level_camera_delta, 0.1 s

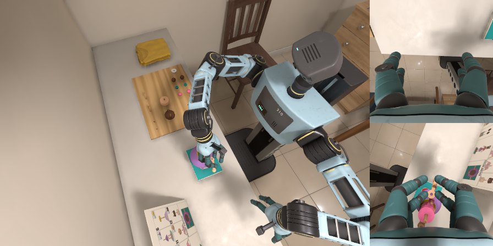R 103 688 190, 34 87 -36, -73 0 -69, 11, tips 19 -14 131, 19 14 131, -19 14 131, -19 -14 131. L 284 735 -8, 0 100 0, -39 0 92, 112, tips 19 66 131, 19 -66 131, -19 -66 131, -19 66 131. Base. Camera 945, -2 89 46, 100 2 0

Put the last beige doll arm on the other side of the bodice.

R489504511500500500499t500500500i500500500m500492498r500507498 L500500500500500500500 B500500500
